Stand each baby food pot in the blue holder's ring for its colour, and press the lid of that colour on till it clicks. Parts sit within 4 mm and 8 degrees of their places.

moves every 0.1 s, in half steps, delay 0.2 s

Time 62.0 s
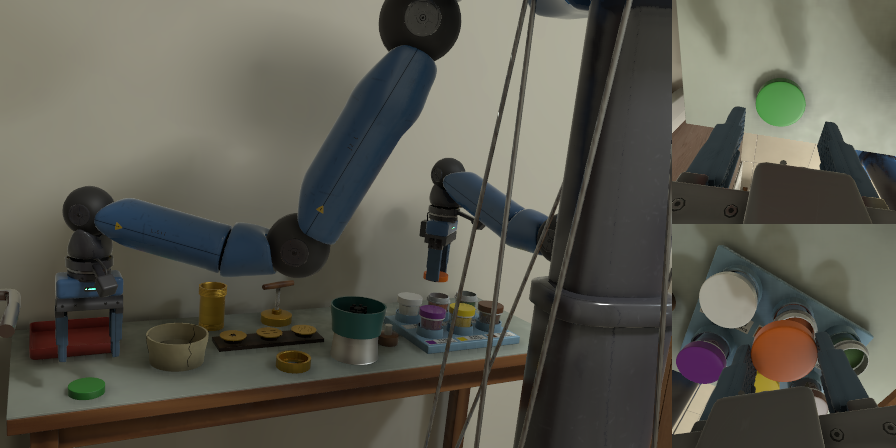C511 R566599597500600500541500591055e611559533 L410614485500600500590500543066e490559481

L502502501
hold
hold
hold
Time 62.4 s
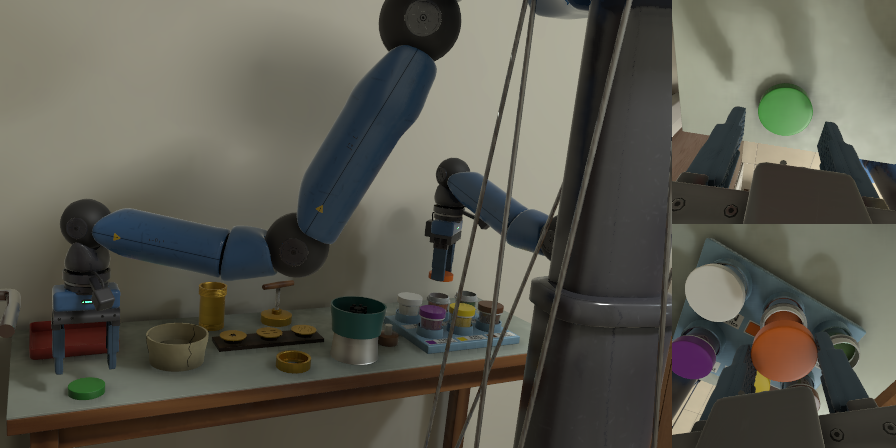C511 R568599598500600500541500591055e611559533 L410617485500600500590500543066e490559481

R500522500 L500520500
R503546499 L503540499
R503550499 L503540499
R503540499 L500530500500500500478
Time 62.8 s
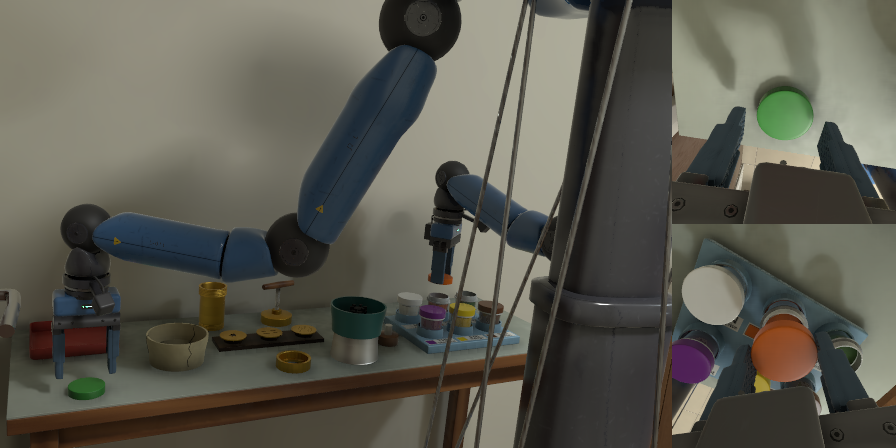C511 R568602598500600500541500591055e611559533 L410621485500600500590500543066e490559481

R501530498 L500518500
R500524500 L500510500
R500528500 L500504500
R500538500
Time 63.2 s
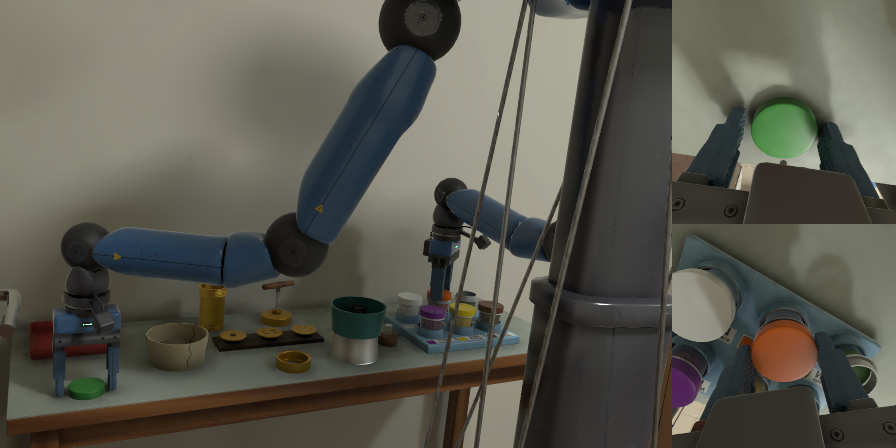C511 R568610597500600500541500591055e613560532 L410626485500600500590500543066e490559481

R500540500
R502536501498500499511
R503516499 L499502506
R503502499
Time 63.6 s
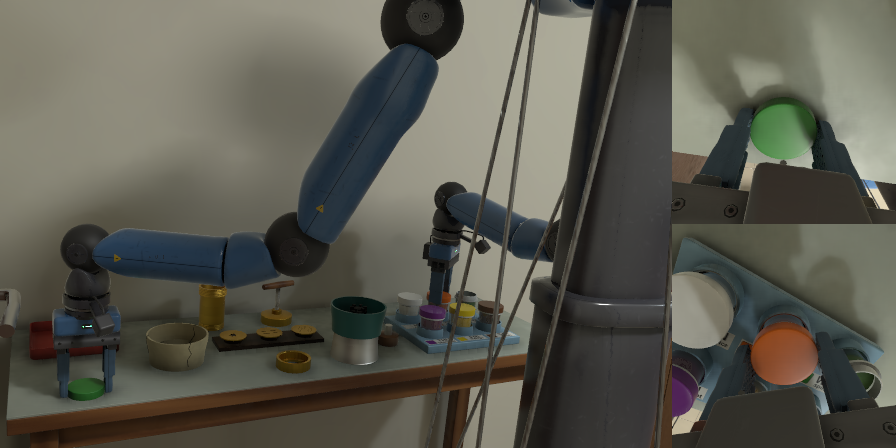C511 R568612598499600501541499591055e612560532 L410627484499600501590500543054e490559481

R503498499
hold
hold
R499496497
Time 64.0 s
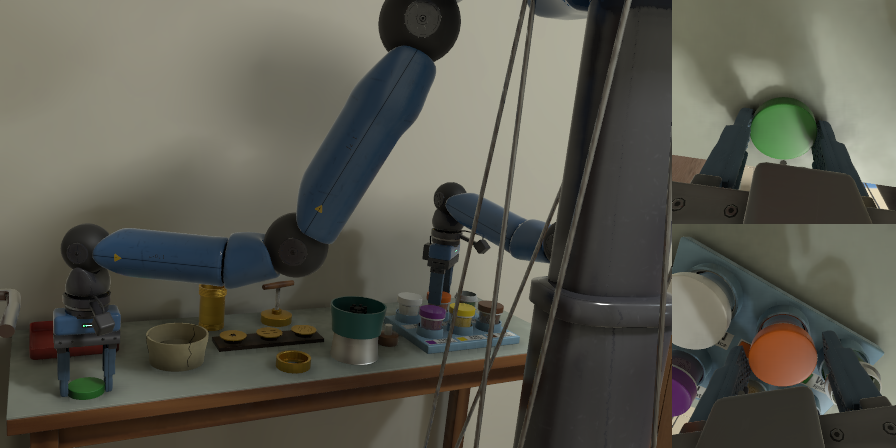C511 R568612598500600500541500591066e613560532 L410627485500600500590500543054e490559481

hold
hold
hold
R500486500 L503476503
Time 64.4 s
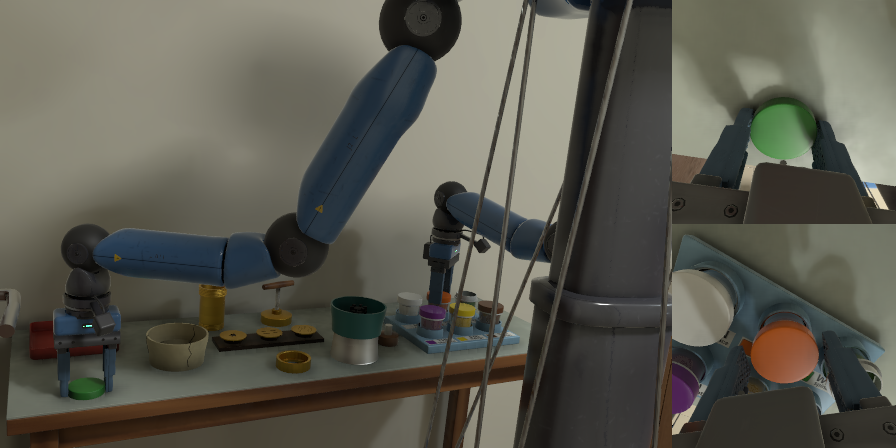C511 R568612597500600500541500591066e613560532 L410627485500600500590500543054e490559481

R503470499 L510448507
R516466494 L529430519
R534470487 L549422533
R548478480 L567430546
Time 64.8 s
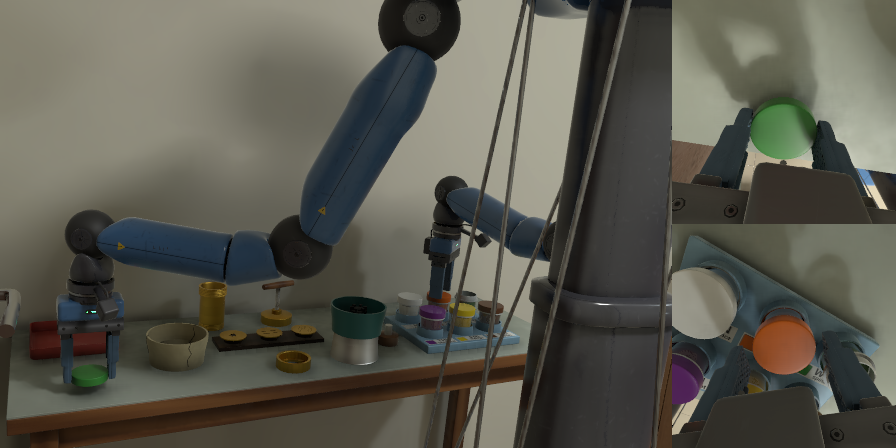C511 R569608597500600500541500591066e613560532 L412619486499600500590501543054e491560481

R554484478 L577442552
R556486477 L584456558
R555486476 L587466561
R554486478 L587474561502500501500
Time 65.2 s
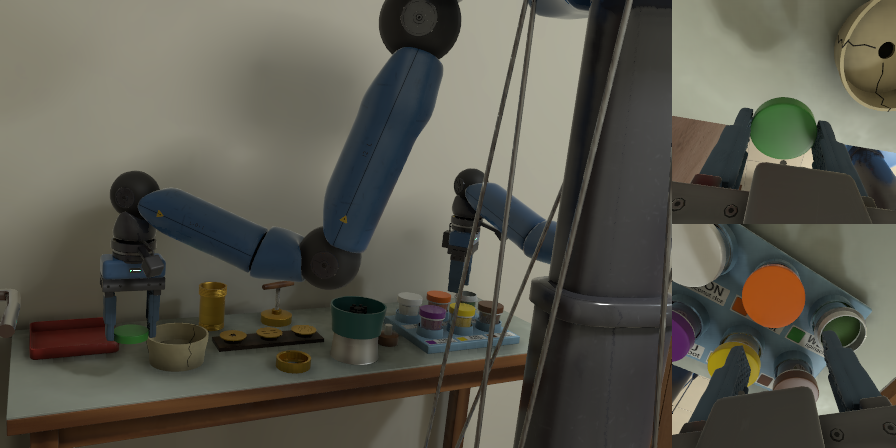C511 R579603593500600500541500591066e618563527 L426605496499600500590501543054e502564483

R554486478502500501500 L587478561503500503500
R554488478505500502500 L588484564504500506500
R556486479508500501500 L589486564505500504500
R556486479506500501500 L590488563505500502500
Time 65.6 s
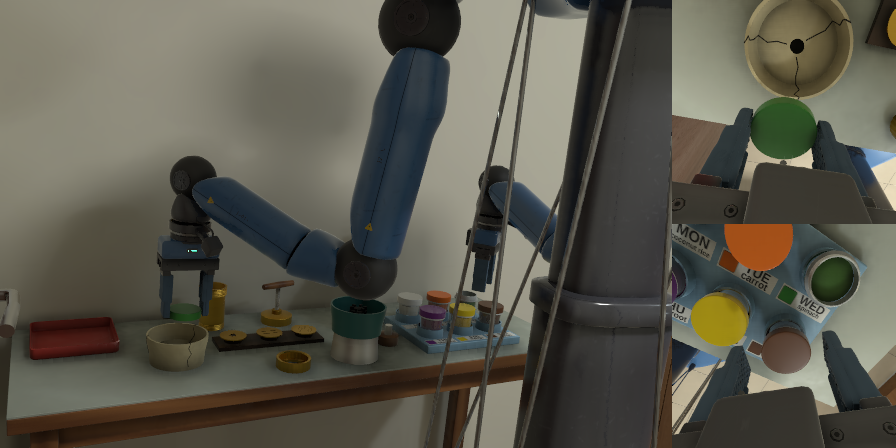C511 R591600588499600501541499591066e624565520 L445599509497600501590503543054e516567483

R554486478506500501500 L589492564
R553486480506500501500 L589496564504500500500
R553486480506500501500 L591496565505500498500
R555486481506500501500 L591498565
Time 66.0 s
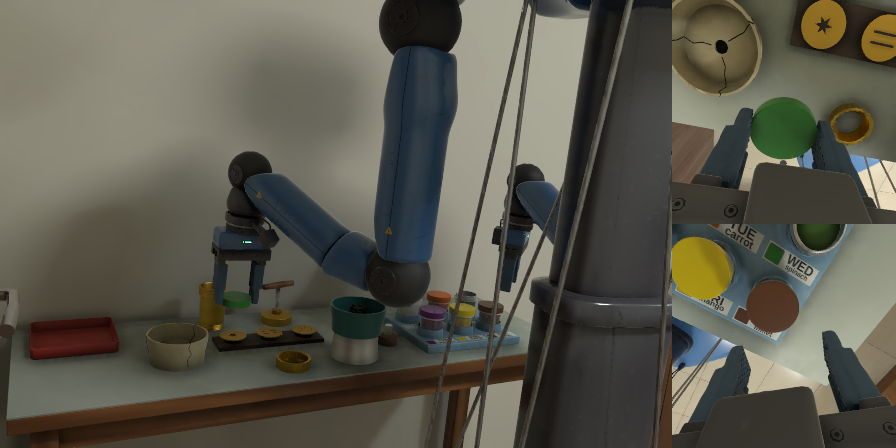C511 R603597584498600507541495591066e629567511 L465597523494600503590504543054e528567479

R555486481507502499500 L592500563503500497500
R551488479 L592500563504500495500
R546488481503500499500 L591500565
R535490485503500499500 L591500565502500495500
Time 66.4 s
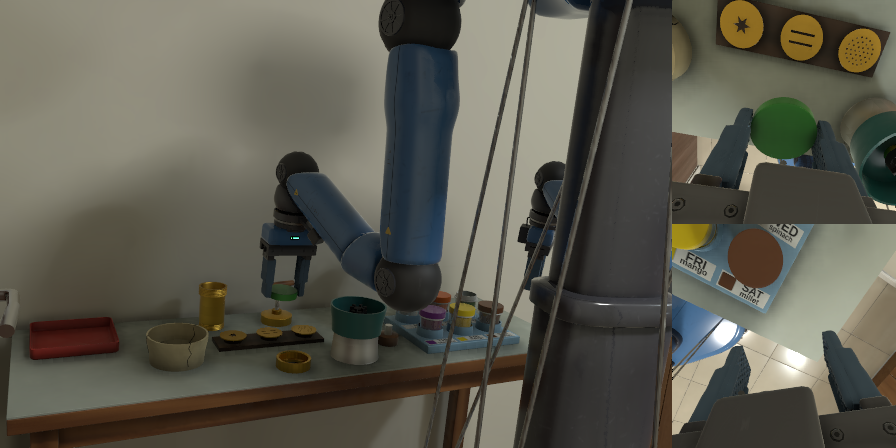C511 R616593579497599512542490590066e633567500 L487597539495600506590502543054e531567473

R524494491503500497500 L591502565502500495500
R513498495 L593502566502500495500
R505500498 L593500566
L593500566502500496500
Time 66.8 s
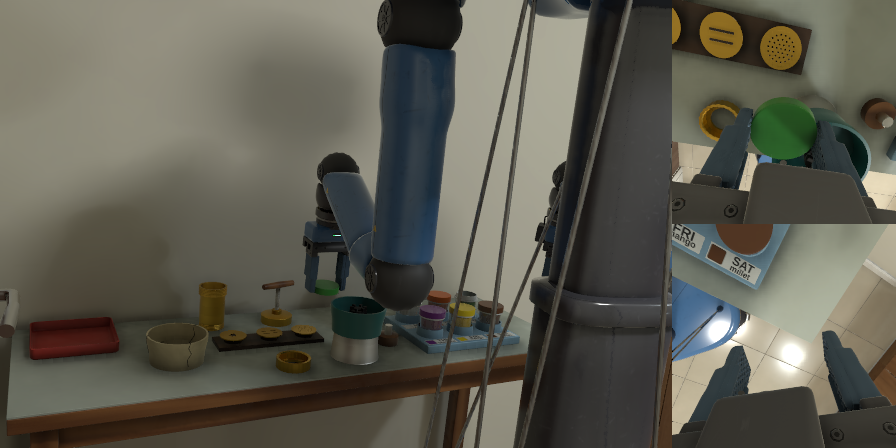C511 R622592576498599514542488590066e633567497 L504597551497600507590500543054e529567475

L592500563500500496500
L592500563
L592500563499500497500
L592500563497500497500
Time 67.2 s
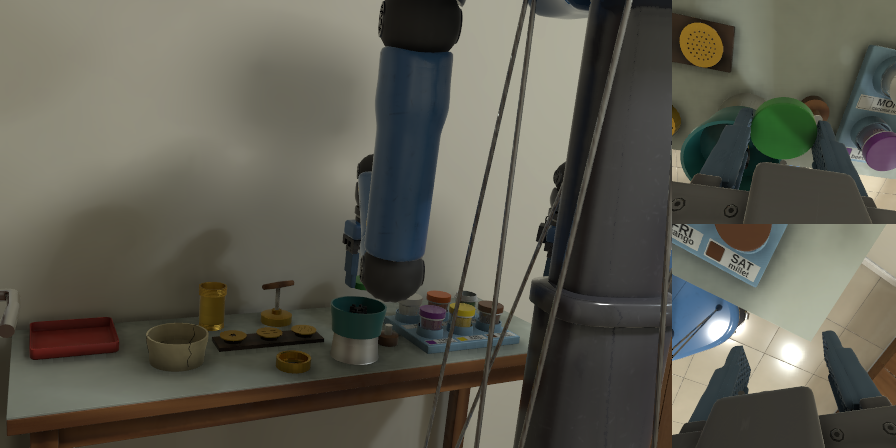C511 R622592576498599514542488590066e633567496 L524597564499600507590498543054e527567484

L592500563495500498500
L594500564494500499500
L593498562492500499500
L591498561494500499500
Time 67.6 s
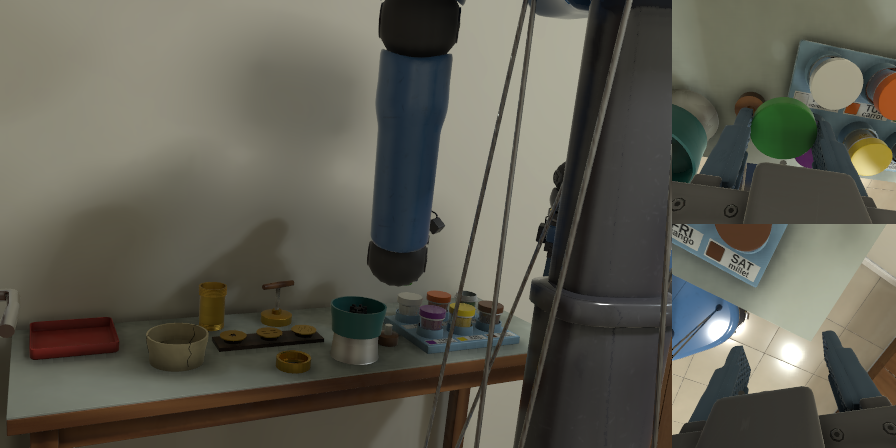C511 R622592576499599514542488590066e633567496 L544597578500600503590499543054e530565500

L592498563
L592498563
L590500563
L585500560
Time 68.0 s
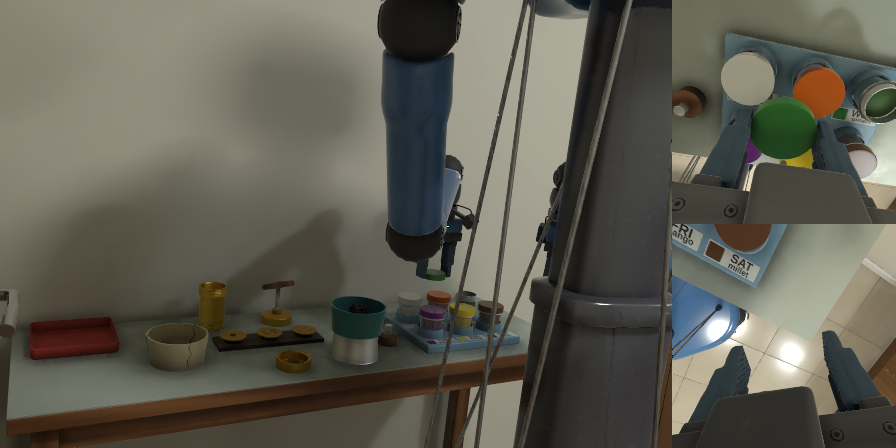C511 R622592576499599514542488590066e633567496 L564597591500600499590501543054e539559516

L576500554
L559506540
L539512526
L520508514
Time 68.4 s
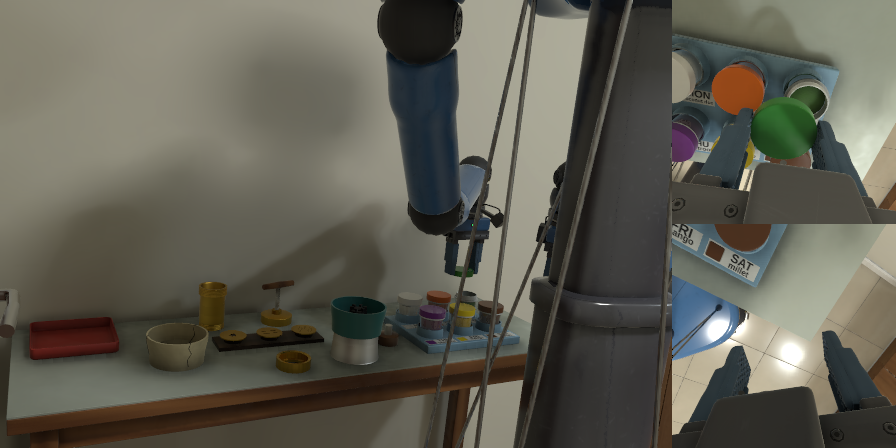C511 R622592576498599514542488590066e633567496 L582597604500600500590501543054e549549530

hold
L500500500
hold
L500504500
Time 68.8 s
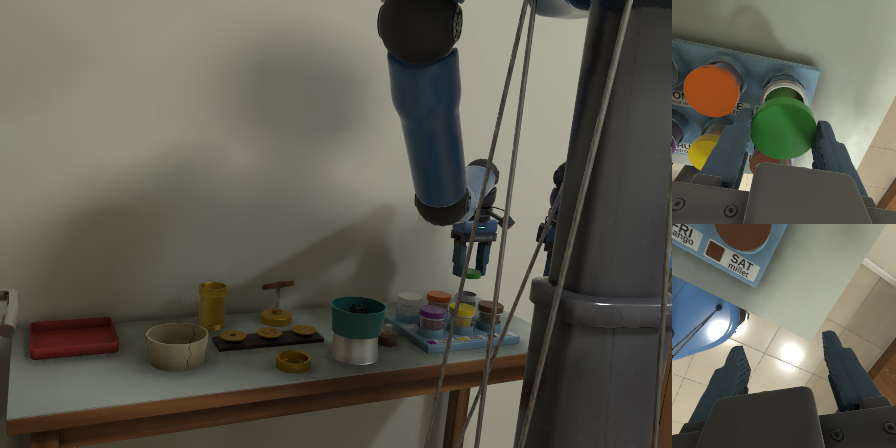C511 R622592576498599514542488590066e633567496 L585599606500600500590500543054e552545534

L500524500
L500544500
L500548500
L500540500
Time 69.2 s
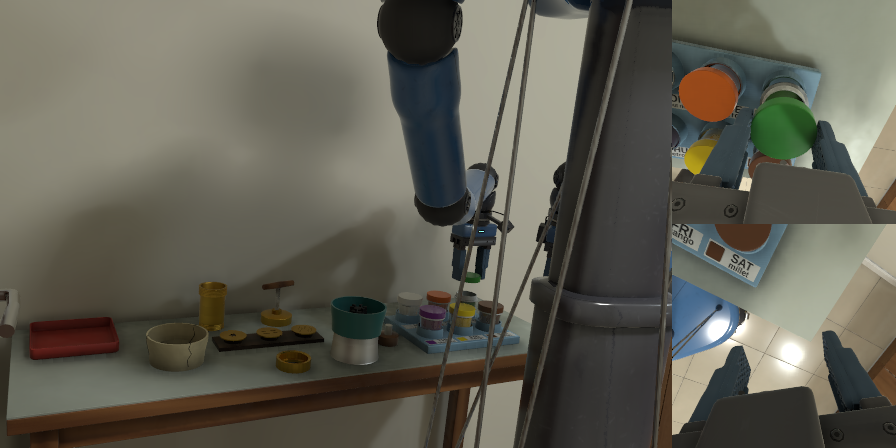C511 R622592576498599514542488590066e633567496 L585602606500600500590500543054e552545534

L500530500
L500524500
L500532500
L500540500
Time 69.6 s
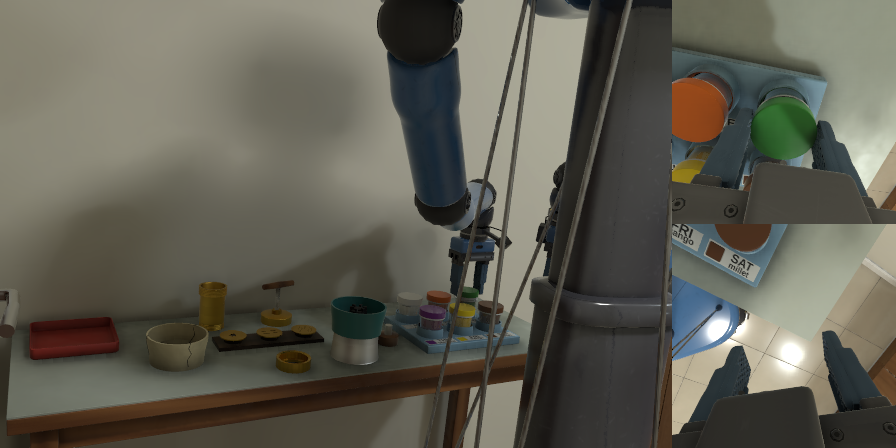C511 R622592576498599514542488590066e633567496 L585610606500600500590500543054e552545534

L498542499
L498538499499500497511
L498522499
L498506499
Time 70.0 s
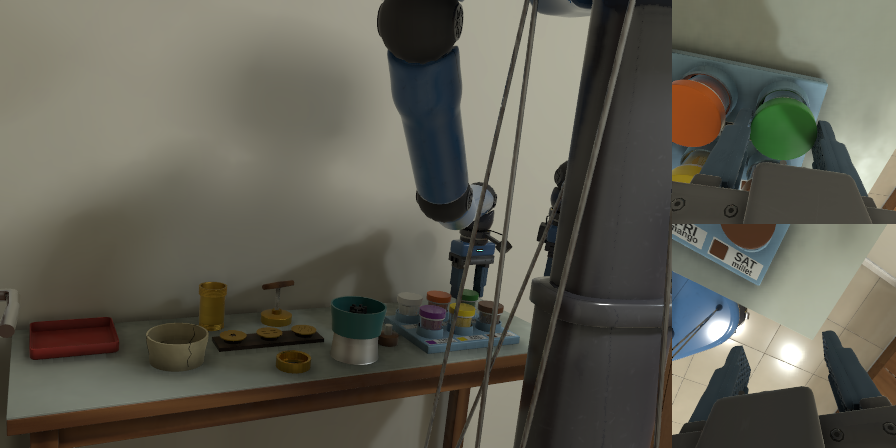C511 R622591575499599515541487590066e633567496 L586612606500600501590499544054e553544535

L498502499
hold
hold
hold
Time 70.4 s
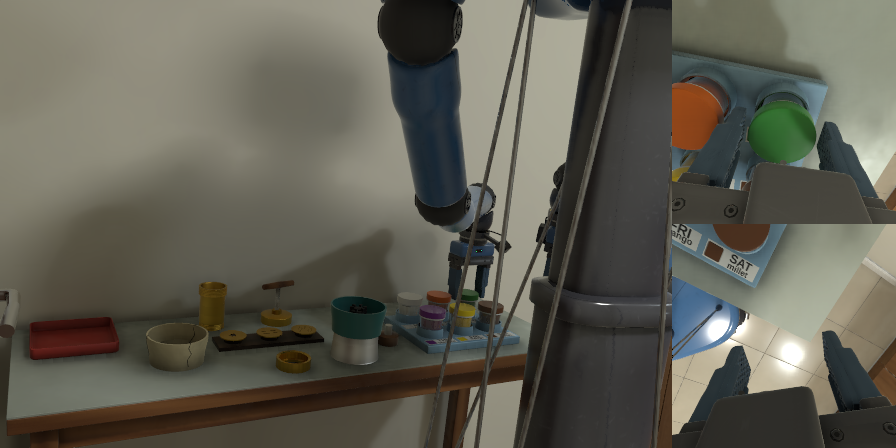C511 R622592577498599514542488590066e633567496 L586612607500600500590500544065e552545534

hold
hold
hold
hold
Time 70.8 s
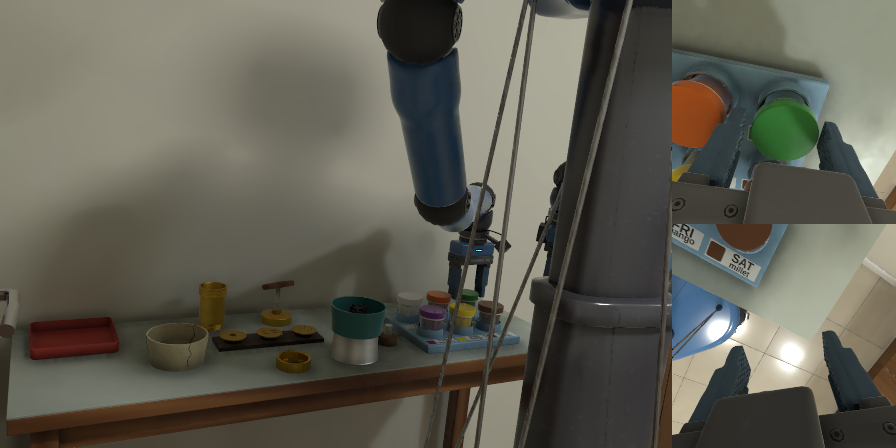C511 R622592576498599514542488590066e633567496 L585612606501600500590499544065e552545534

hold
L499476497
L493454492
L462458472
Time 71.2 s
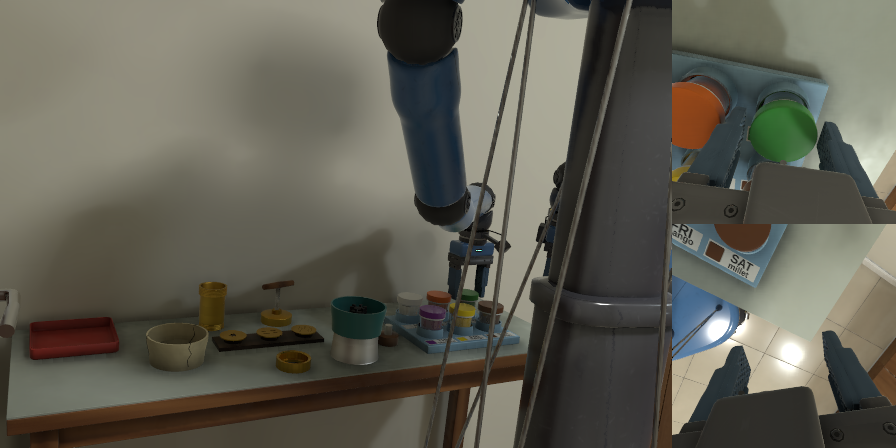C511 R622592576498599514542488590066e633567496 L585612606500600500590500544065e552545534

L430472451
L417480441
L416480438
L417482436
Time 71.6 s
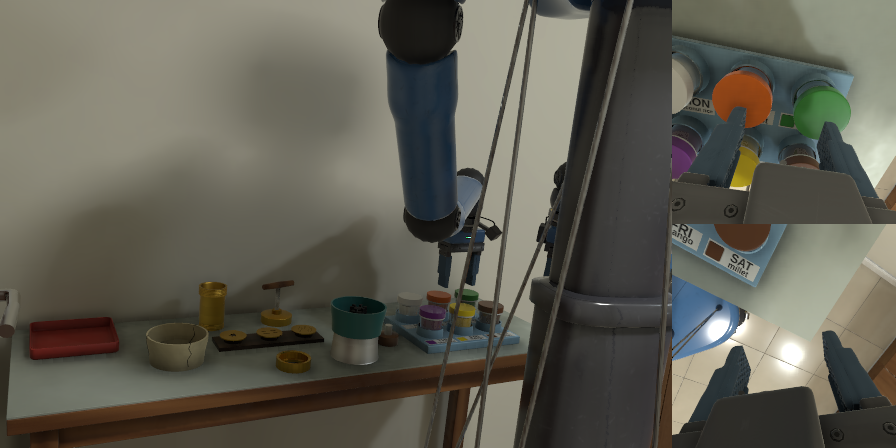C511 R622592576498599514542488590066e633567496 L576603599501600500590499544065e547552527

L416482438499500502500
L415482440502500501500
L417480441506500501500
L417480441509500500500
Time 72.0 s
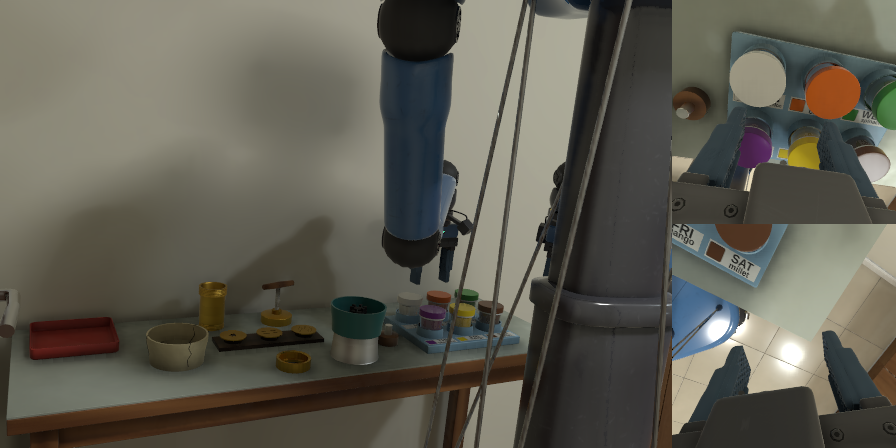C511 R622592576498599514542488590066e633567496 L557599586501600501590499544065e537560513

L417482441512500499500
L422482445513500501500
L428484450510500502500
L443488461507500503500
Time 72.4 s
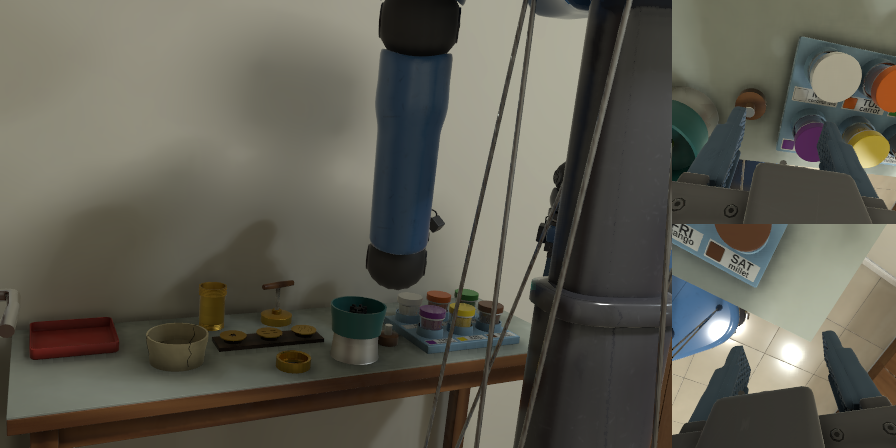C511 R622592576498599514542488590066e633567496 L540594573502600509590494543065e529566496

L461492474
L480496486
hold
hold
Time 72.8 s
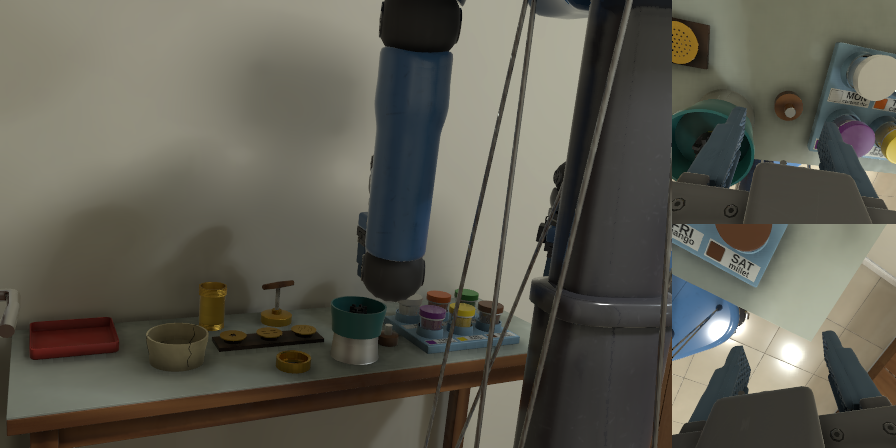C511 R622592576498599514542488590066e633567496 L529592565501599514590493543065e527567485

hold
hold
hold
hold
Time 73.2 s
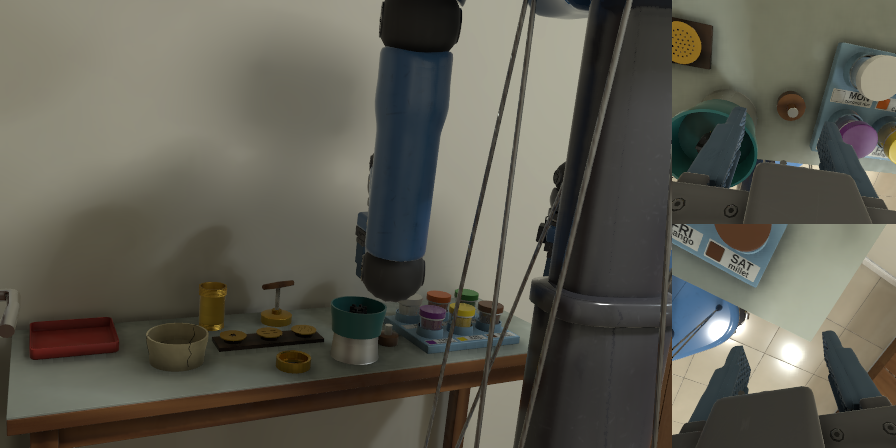C511 R622592576498599514542488590066e633567496 L529592565500599513590494543065e527567485

hold
hold
hold
hold
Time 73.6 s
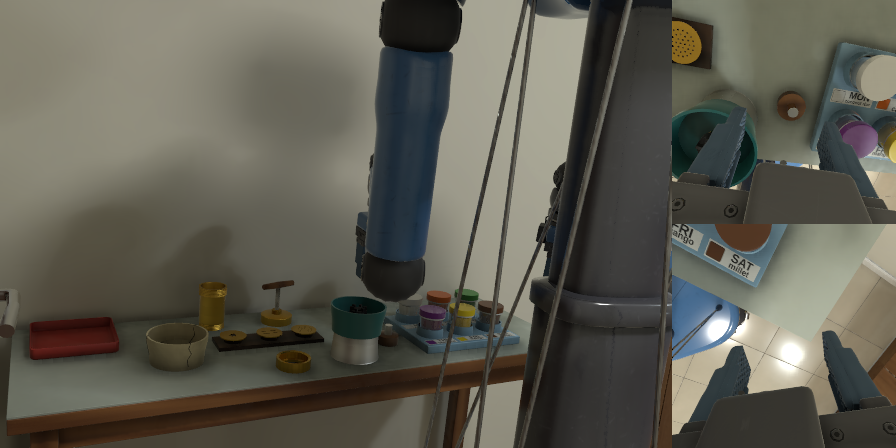C511 R622592576498599514542488590066e633567496 L529592565500599513590494543065e527567485

hold
hold
hold
hold
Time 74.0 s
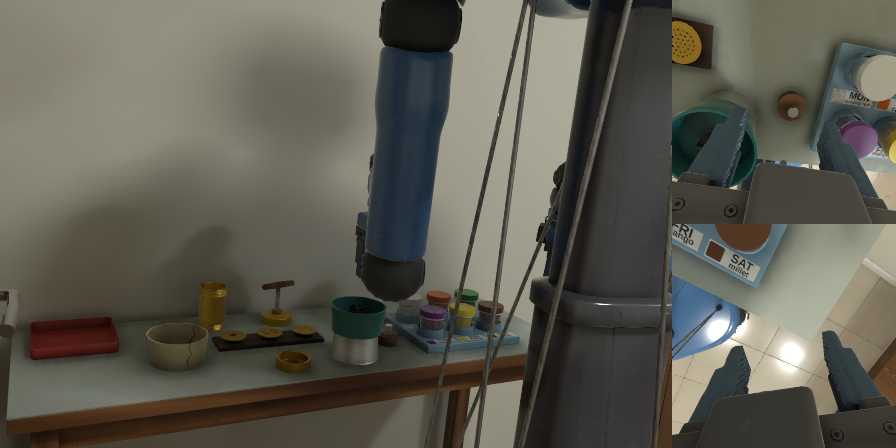C511 R622592576498599514542488590066e633567496 L529592565500599513590494543065e527567485

done
